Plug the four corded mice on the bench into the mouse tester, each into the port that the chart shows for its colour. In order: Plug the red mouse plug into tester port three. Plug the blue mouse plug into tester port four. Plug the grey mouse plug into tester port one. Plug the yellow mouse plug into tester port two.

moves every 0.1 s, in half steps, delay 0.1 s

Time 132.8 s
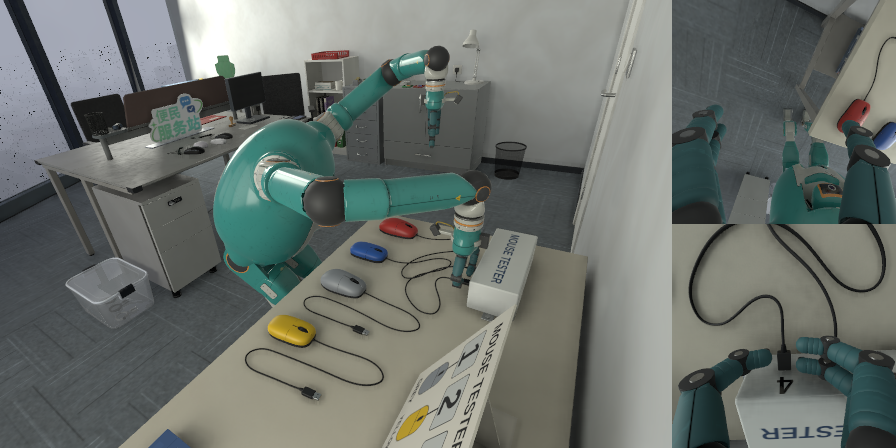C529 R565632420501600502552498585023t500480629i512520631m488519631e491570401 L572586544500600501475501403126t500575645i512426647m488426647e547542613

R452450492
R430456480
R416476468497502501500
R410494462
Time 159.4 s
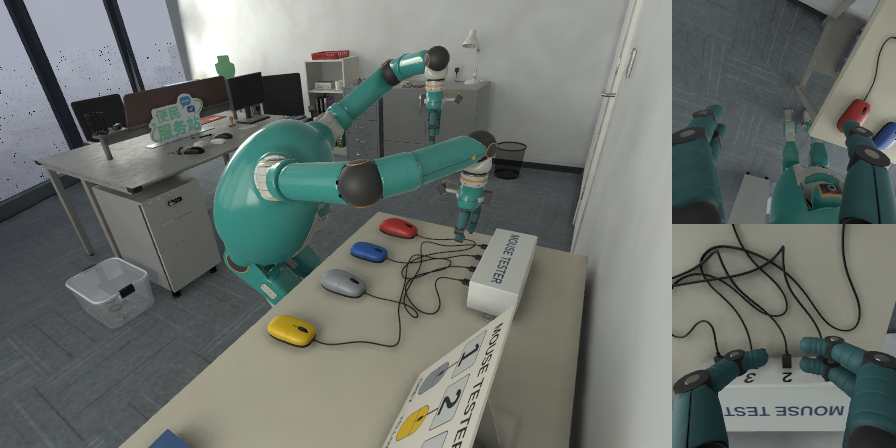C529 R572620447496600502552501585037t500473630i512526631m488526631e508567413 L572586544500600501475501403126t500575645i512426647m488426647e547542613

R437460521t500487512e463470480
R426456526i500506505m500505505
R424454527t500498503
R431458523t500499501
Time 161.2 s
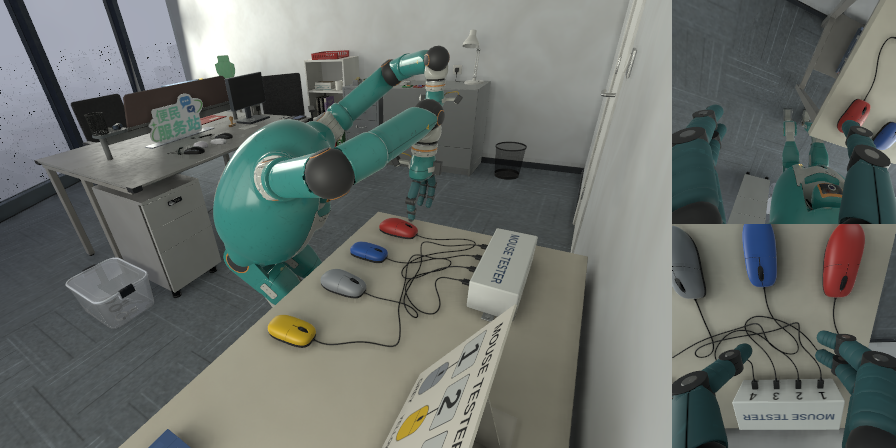C529 R545604457496600502552501585071t500456644i512543645m488543645e493558405 L572585544500600501475501403126t500575645i512426647m488426647e547542613

done
